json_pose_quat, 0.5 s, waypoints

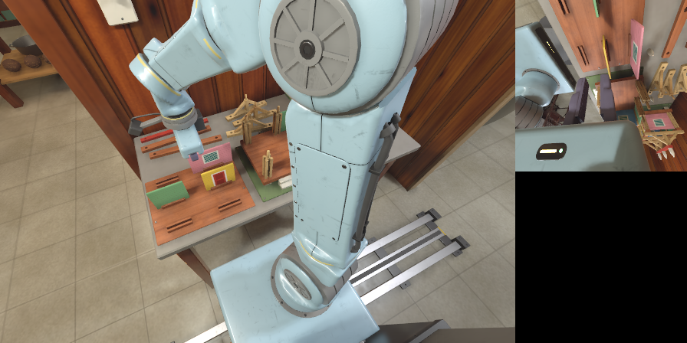R 396 147 203, 0 0 -100, 100 -1 0, 19. Base. Camera 6 154 611, 53 -24 -81, -42 -91 0
{"arm": {"position": [0.396, 0.147, 0.203], "rotation": [0.000, -0.710, -0.704, 0.001], "gripper": 0.019}, "base": [0.000, 0.000, 0.000]}

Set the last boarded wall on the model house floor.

{"arm": {"position": [0.410, 0.259, 0.158], "rotation": [0.002, -0.711, -0.704, 0.001]}}
